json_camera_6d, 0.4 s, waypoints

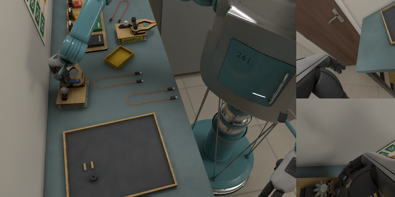R -322 -78 955, 0 59 81, -80 -49 36, 19, tips 16 29 125, 25 62 126, 6 63 125. L 316 230 653, 0 58 81, 62 -64 46, 96, tips 15 12 123, 21 -106 124, 4 -106 125. Base. Camera 814, 0 -58 -81
{"right": {"position": [-0.322, -0.078, 0.955], "rotation": [-0.605, 0.643, -0.469, -0.796, -0.489, 0.356], "gripper": 0.019, "thumb": [0.016, 0.029, 0.125], "index": [0.025, 0.062, 0.126], "middle": [0.006, 0.063, 0.125]}, "left": {"position": [0.316, 0.230, 0.653], "rotation": [-0.785, -0.503, 0.361, 0.619, -0.637, 0.459], "gripper": 0.096, "thumb": [0.015, 0.012, 0.123], "index": [0.021, -0.106, 0.124], "middle": [0.004, -0.106, 0.125]}, "base": [0.000, 0.000, 0.000]}

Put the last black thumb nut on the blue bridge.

{"right": {"position": [-0.322, -0.088, 0.941], "rotation": [-0.604, 0.643, -0.471, -0.797, -0.488, 0.355], "gripper": 0.029, "thumb": [0.015, 0.025, 0.125], "index": [0.024, 0.068, 0.126], "middle": [0.006, 0.069, 0.125]}, "left": {"position": [0.316, 0.230, 0.653], "rotation": [-0.785, -0.502, 0.361, 0.619, -0.637, 0.459], "gripper": 0.096, "thumb": [0.015, 0.012, 0.123], "index": [0.021, -0.106, 0.124], "middle": [0.004, -0.106, 0.125]}, "base": [0.000, 0.000, 0.000]}
